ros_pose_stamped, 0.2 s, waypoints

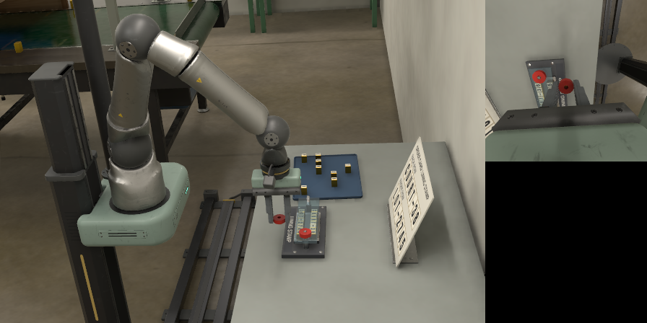R 434 -164 94, 0 0 -100, -100 -1 0, 28. Base. Camera 596 -1552 977, -15 87 -46, 99 12 -9
pose: {position: {x: 0.4337, y: -0.1642, z: 0.0937}, orientation: {x: 0.712, y: -0.702, z: 0.000, w: 0.003}}
gripper: {position: 0.0285}
base: {forward: 0.0000, left: 0.0000, turn_left: 0.000}

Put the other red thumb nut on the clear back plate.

pose: {position: {x: 0.4481, y: -0.1300, z: 0.0957}, orientation: {x: 0.765, y: -0.644, z: 0.001, w: 0.003}}
gripper: {position: 0.0002}
base: {forward: 0.0000, left: 0.0002, turn_left: 0.000}
